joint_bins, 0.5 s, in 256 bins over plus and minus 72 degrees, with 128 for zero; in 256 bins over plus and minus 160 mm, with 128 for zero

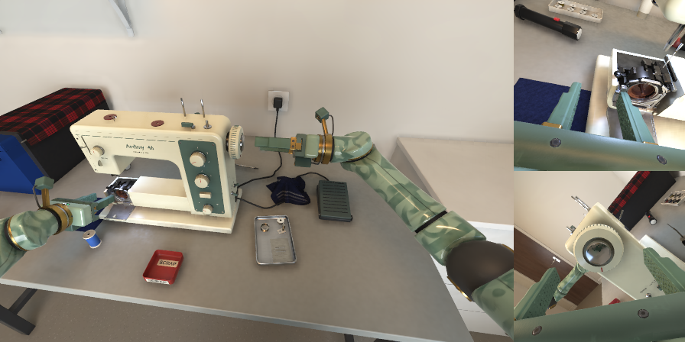R joints 64 25 -40 69 -70 64 -55, 648 -54 247, 21 98 0, 78 -17 -60, 106. L joints 38 46 -26 76 -124 28 -21, 688 407 60, 88 -19 -43, -21 -98 0, 46. Torso joints 251. Base. Head -4 39. Camera 189 -6 537, 78 -6 -63, -7 -100 0

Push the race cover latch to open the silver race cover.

128 128 128 128 128 128 128 245 130 129 127 124 136 127 121 105 128 128 128 128 128 128
